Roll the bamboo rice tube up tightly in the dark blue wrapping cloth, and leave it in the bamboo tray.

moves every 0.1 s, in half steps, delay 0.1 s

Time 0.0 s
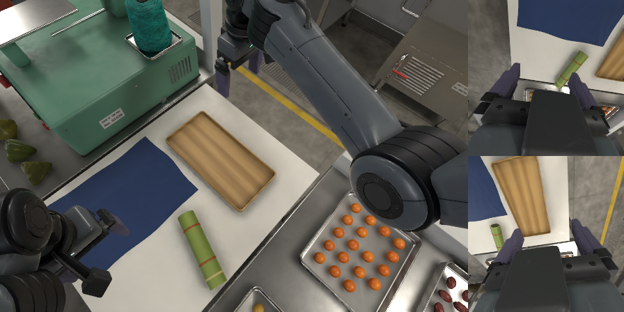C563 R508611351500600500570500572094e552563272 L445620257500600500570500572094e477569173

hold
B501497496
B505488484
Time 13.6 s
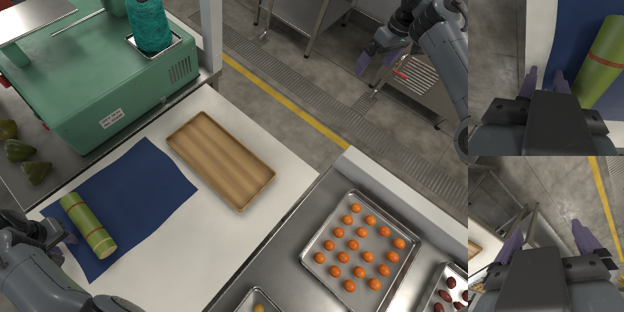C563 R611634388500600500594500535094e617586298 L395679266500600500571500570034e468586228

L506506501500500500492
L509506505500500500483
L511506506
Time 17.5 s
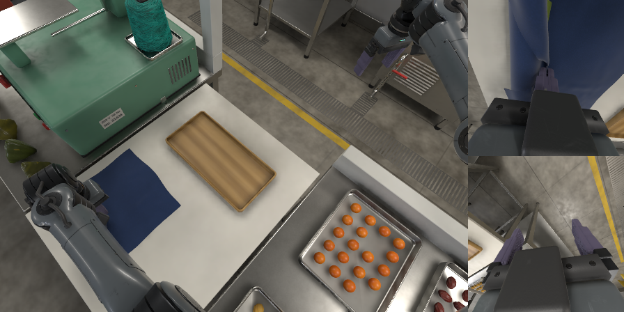C563 R611634388500600500594500535094e617586298 L416672286500600500571499570002e482591230

L474502478
L491496491
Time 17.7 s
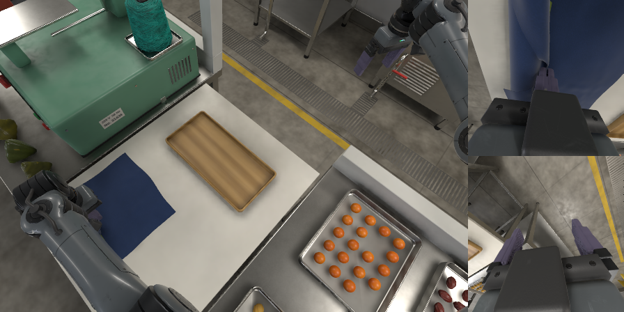C563 R611634388500600500594500535094e617586298 L413672283500600500571500570002e481591230

L507492505500500500514
L509494507500500500511
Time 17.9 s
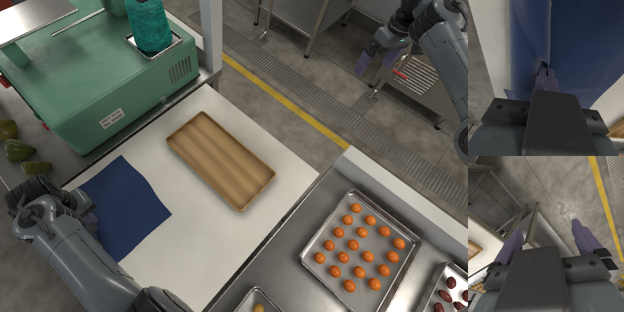C563 R611634388500600500594500535094e617586298 L411672282500600500571500570002e480591230

L505498503
hold
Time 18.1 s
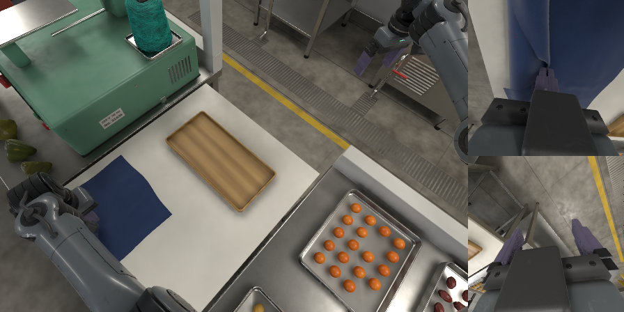C563 R612634388500600500594500535094e617586298 L412671282500600500571499570002e481591230

hold
hold
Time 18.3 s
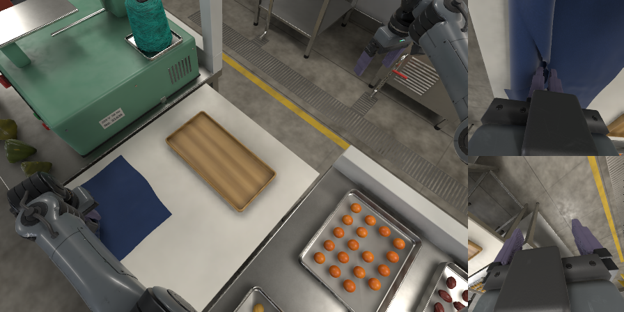C563 R611634388500600500594500535094e617586298 L412671282500600500571500570016e481591229

hold
hold
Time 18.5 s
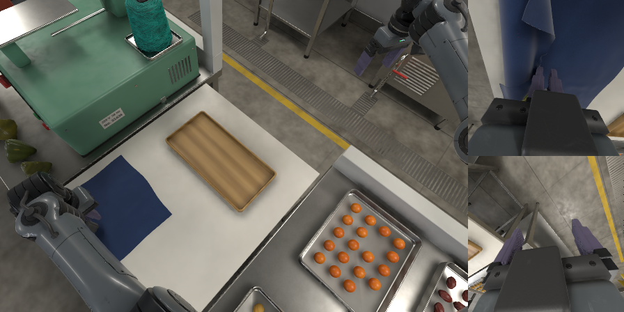C563 R611634388500600500594500535094e617586298 L412671282500600500571500570013e481591229

hold
hold
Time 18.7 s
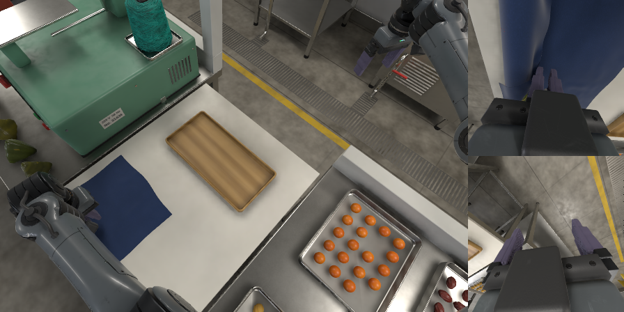C563 R611634388500600500594500535094e617586298 L412671282500600500571500570013e481591230

L500496500
L500478500
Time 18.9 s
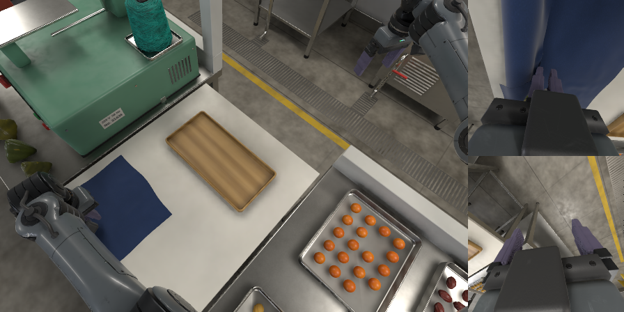C563 R611634388500600500594500535094e617586298 L412671282500600500571500570013e481591230

L495460497500500500520
L477460479
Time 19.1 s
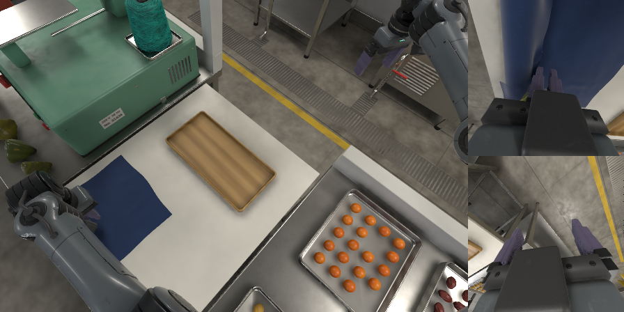C563 R611634388500600500594500535094e617586298 L412669283500600500571499570013e482591229

L457472458
L440488441
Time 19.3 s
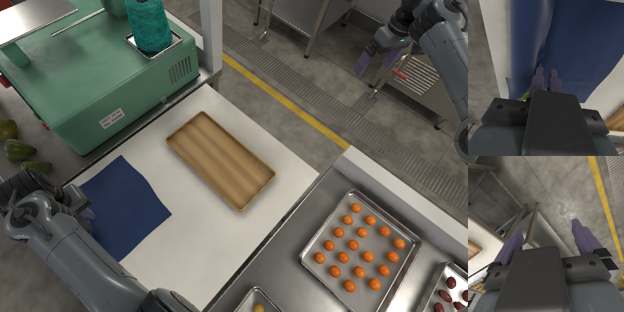C563 R612634388500600500594500535094e617586298 L410665281500600501571499570013e482591229

L433500436
L443504446
